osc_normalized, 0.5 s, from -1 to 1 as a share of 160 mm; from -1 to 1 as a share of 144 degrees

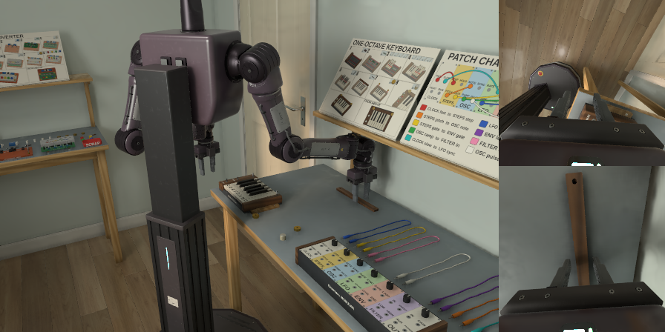R 483 -415 22, 0 0 -100, 86 -50 0, 42. L 314 202 78, 0 1 -100, 96 -26 0, 43. Base. Camera -1082 -955 804, 77 52 -37, 55 -84 -4

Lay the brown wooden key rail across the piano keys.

[0.005, 0.015, -0.045, 0.001, -0.002, -0.002, 0.96, 0.000, 0.000, 0.000, 0.000, 0.000, 0.000, 0.22, 0.000, 0.000, 0.000]
